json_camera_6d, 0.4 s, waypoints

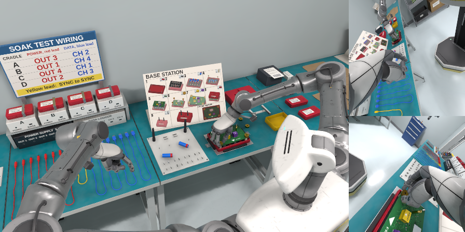R 220 124 1313, 0 75 66, -89 31 -35, 14, tips 16 35 134, 26 65 136, 7 63 135, -11 47 60. L -214 202 954, -11 81 58, -80 28 -53, 0, tips 27 -85 102, 31 -119 131, 6 -44 70, -11 -41 63. Base. Camera 998, -1 -76 -65
{"right": {"position": [0.220, 0.124, 1.313], "rotation": [0.462, 0.581, -0.670, -0.887, 0.306, -0.345], "gripper": 0.014, "thumb": [0.016, 0.035, 0.134], "index": [0.026, 0.065, 0.136], "middle": [0.007, 0.063, 0.135], "ring": [-0.011, 0.047, 0.060]}, "left": {"position": [-0.214, 0.202, 0.954], "rotation": [0.592, 0.522, -0.614, -0.799, 0.277, -0.534], "gripper": 0.000, "thumb": [0.027, -0.085, 0.102], "index": [0.031, -0.119, 0.131], "middle": [0.006, -0.044, 0.070], "ring": [-0.011, -0.041, 0.063]}, "base": [0.000, 0.000, 0.000]}

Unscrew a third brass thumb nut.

{"right": {"position": [0.221, 0.126, 1.313], "rotation": [0.956, 0.179, -0.231, -0.292, 0.619, -0.729], "gripper": 0.001, "thumb": [0.015, 0.047, 0.131], "index": [0.024, 0.055, 0.132], "middle": [0.007, 0.056, 0.132], "ring": [-0.011, 0.047, 0.060]}, "left": {"position": [-0.214, 0.202, 0.954], "rotation": [0.592, 0.522, -0.614, -0.799, 0.278, -0.533], "gripper": 0.000, "thumb": [0.027, -0.085, 0.103], "index": [0.031, -0.119, 0.131], "middle": [0.006, -0.043, 0.070], "ring": [-0.010, -0.040, 0.064]}, "base": [0.000, 0.000, 0.000]}
